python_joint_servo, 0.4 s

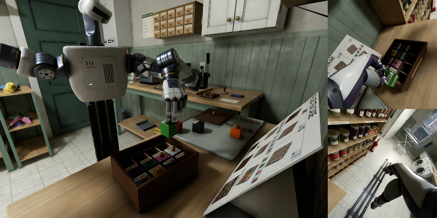R joints 146 65 -117 115 -97 114 -79, 444 -392 355, 0 0 -100, 42 -91 0, 96, tips 15 -12 123, 21 106 124, 4 106 125, -13 107 122, -28 104 102. L joints 64 44 -54 116 56 -84 38, 547 143 170, 0 0 -100, -93 36 0, 6, tips 15 -36 124, 24 -57 125, 6 -56 125, -10 -41 59, -22 -40 54. Torso joints 661. Base. Camera 970 -127 376, -82 48 -32, 51 86 -1
right.servo_j([2.547, 1.127, -2.047, 2.011, -1.686, 1.993, -1.370])
right.gripper.move(0.096)
right.move_thumb(0.015, -0.012, 0.123)
right.move_index(0.021, 0.106, 0.124)
right.move_middle(0.004, 0.106, 0.125)
right.move_ring(-0.013, 0.107, 0.122)
right.move_little(-0.028, 0.104, 0.102)
left.servo_j([1.123, 0.776, -0.941, 2.016, 0.983, -1.469, 0.672])
left.gripper.move(0.006)
left.move_thumb(0.015, -0.036, 0.124)
left.move_index(0.024, -0.057, 0.125)
left.move_middle(0.006, -0.056, 0.125)
left.move_ring(-0.010, -0.041, 0.059)
left.move_little(-0.022, -0.040, 0.054)
torso.move(0.661)
base.move(0.000, 0.000, 0.000)

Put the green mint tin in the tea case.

right.servo_j([2.547, 1.128, -2.047, 2.011, -1.686, 1.992, -1.370])
left.servo_j([1.113, 0.734, -0.963, 2.035, 0.944, -1.480, 0.715])
left.gripper.move(0.000)
left.move_thumb(0.014, -0.041, 0.122)
left.move_index(0.024, -0.055, 0.124)
left.move_middle(0.006, -0.055, 0.124)
left.move_little(-0.021, -0.040, 0.054)
